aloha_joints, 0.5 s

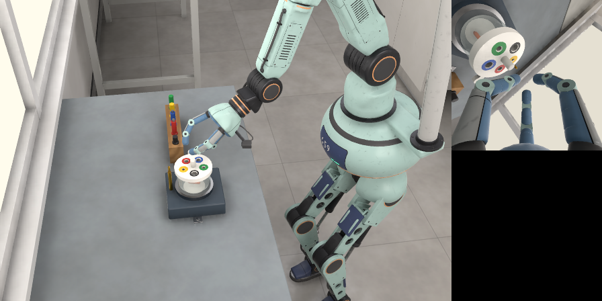R joints -2 17 135 -1 -38 -10, 530 21 195, 84 4 -54, 52 19 83, 26, tips 0 -21 146, 18 10 146, -18 10 146. Torso joints 273. Base. Camera 866 1035 1109, -30 -69 -66, -92 39 0
[-0.032, 0.293, 2.362, -0.021, -0.656, -0.166, 0.18, 0.000, -0.021, 0.146, 0.018, 0.010, 0.146, -0.018, 0.010, 0.146, 0.273, 0.000, 0.000, 0.000]

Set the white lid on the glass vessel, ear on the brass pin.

[-0.183, 0.297, 2.321, 0.576, -0.646, -0.880, 0.18, 0.000, -0.022, 0.146, 0.018, 0.010, 0.146, -0.018, 0.010, 0.146, 0.273, 0.000, 0.000, 0.000]
